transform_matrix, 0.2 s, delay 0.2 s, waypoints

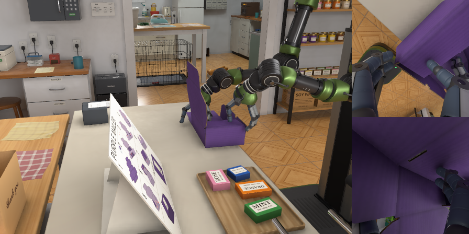R 660 -86 26, 42 47 -78, -75 66 -1, 97, tips 0 -58 146, 12 56 147, -12 56 147. L 533 108 86, 8 -14 -99, 63 -76 16, 64, tips 0 41 145, 12 -40 147, -12 -41 147. Base. Camera 1018 1158 545, -20 -91 -36, -98 22 -1
right matrix: -0.512 -0.751 0.418 0.660 -0.588 0.661 0.466 -0.086 -0.626 -0.007 -0.780 0.026; gripper: 0.097; thumb: 0.000 -0.058 0.146; index: 0.012 0.056 0.147; middle: -0.012 0.056 0.147
left matrix: 0.772 0.630 0.080 0.533 0.635 -0.761 -0.137 0.108 -0.026 0.156 -0.987 0.086; gripper: 0.064; thumb: 0.000 0.041 0.145; index: 0.012 -0.040 0.147; middle: -0.012 -0.041 0.147
base: 0.000 0.000 0.000

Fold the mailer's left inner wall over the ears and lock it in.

right matrix: -0.505 -0.747 0.432 0.656 -0.606 0.664 0.439 -0.087 -0.615 -0.040 -0.788 0.011; gripper: 0.090; thumb: 0.000 -0.054 0.146; index: 0.012 0.054 0.148; middle: -0.012 0.052 0.148
left matrix: 0.898 0.281 0.338 0.564 0.277 -0.959 0.062 0.108 0.342 0.037 -0.939 0.083; gripper: 0.082; thumb: 0.000 0.056 0.146; index: 0.012 -0.046 0.147; middle: -0.012 -0.046 0.147
base: 0.000 0.000 -0.001
